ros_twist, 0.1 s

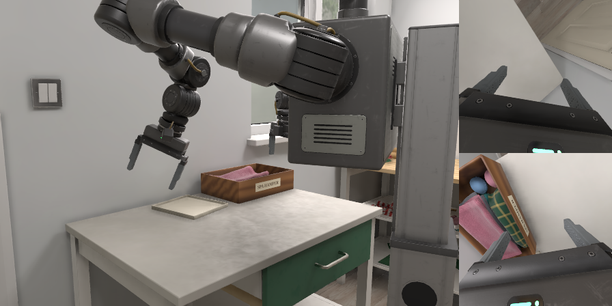R 376 -495 177, 8 -3 -100, -89 45 -9, 110. L 519 113 201, 38 13 -92, 87 30 40, 110. Base. Camera -108 894 410, 45 -88 -15, -89 -46 0

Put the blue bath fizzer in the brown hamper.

right_twist: {linear: {x: -0.023, y: 0.206, z: 0.017}, angular: {x: 0.00, y: -0.06, z: -0.31}}
right_gripper: {position: 0.110}
left_twist: {linear: {x: 0.001, y: -0.003, z: -0.003}, angular: {x: 0.00, y: 0.00, z: 0.00}}
left_gripper: {position: 0.110}
cmd_vel: {linear: {x: 0.000, y: 0.000}, angular: {z: 0.00}}
